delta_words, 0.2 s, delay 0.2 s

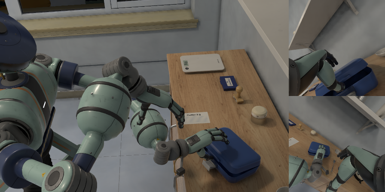R 4 662 772, 0 100 0, 100 0 2, 96, tips 15 -12 123, 21 106 124, 4 106 125, -13 107 122. L 208 900 877, 66 70 27, -65 71 -28, 64, tips 15 -7 124, 21 -86 126, 4 -86 125, -12 -87 122. Camera 994, -4 59 80, 100 6 0

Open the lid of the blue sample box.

R right 0 L right 2 up 9 cw 1 close 1t500499501i500500500m500500500r500500500
